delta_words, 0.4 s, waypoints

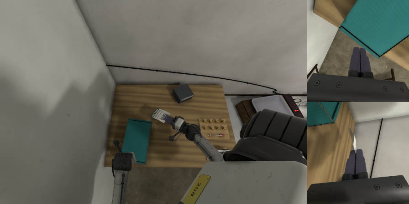R 86 813 249, -80 24 55, -19 -97 14, 0. L -142 802 10, -8 100 4, 93 6 37, 0. Base. Head -49 66. Camera 980, 0 91 41, 100 0 0

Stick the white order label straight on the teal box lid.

R left 129 down 8 near 103 tipaway 1 ccw 22 tipleft 1 close 1 L left 30 up 2 near 1 tipnear 3 cw 25 tipright 1
